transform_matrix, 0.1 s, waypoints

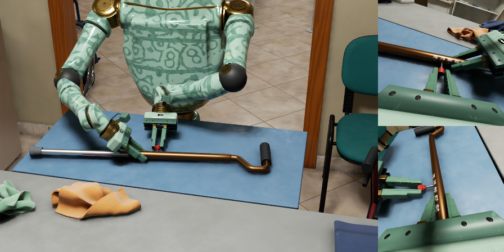R 539 -12 817, -9 75 -65, 99 11 0, 24. L 480 23 825, 89 8 -44, 9 -100 0, 17. Base. Camera 2078 419 1780, -87 -16 -47, -17 98 -1
right matrix: -0.068 0.994 -0.086 0.539 0.651 0.110 0.751 -0.012 0.756 -0.004 -0.654 0.817; gripper: 0.024
left matrix: 0.439 0.094 0.894 0.480 0.045 -0.996 0.083 0.023 0.897 0.004 -0.441 0.825; gripper: 0.017
base: 0.000 0.000 0.000

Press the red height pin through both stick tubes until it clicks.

right matrix: -0.073 0.994 -0.082 0.540 0.651 0.110 0.751 -0.012 0.755 0.001 -0.655 0.819; gripper: 0.014
left matrix: 0.439 0.096 0.893 0.474 0.046 -0.995 0.084 0.023 0.897 0.004 -0.442 0.825; gripper: 0.000
